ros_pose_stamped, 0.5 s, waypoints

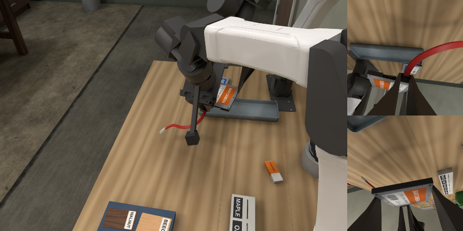R 246 -128 137, 22 61 -76, -95 31 -3, 69. L 294 -32 138, -18 -61 -77, 96 -27 -1, 13. Camera 287 530 598, 11 -75 -65, -99 -12 -4
right_pose: {position: {x: 0.2457, y: -0.1275, z: 0.1375}, orientation: {x: -0.555, y: 0.757, z: 0.192, w: 0.286}}
right_gripper: {position: 0.0689}
left_pose: {position: {x: 0.2939, y: -0.0324, z: 0.1381}, orientation: {x: 0.750, y: 0.569, z: -0.273, w: 0.199}}
left_gripper: {position: 0.0128}

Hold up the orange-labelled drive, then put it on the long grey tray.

right_pose: {position: {x: 0.2452, y: -0.1284, z: 0.1370}, orientation: {x: -0.555, y: 0.758, z: 0.191, w: 0.284}}
right_gripper: {position: 0.0589}
left_pose: {position: {x: 0.2933, y: -0.0340, z: 0.1373}, orientation: {x: 0.750, y: 0.572, z: -0.268, w: 0.197}}
left_gripper: {position: 0.0078}
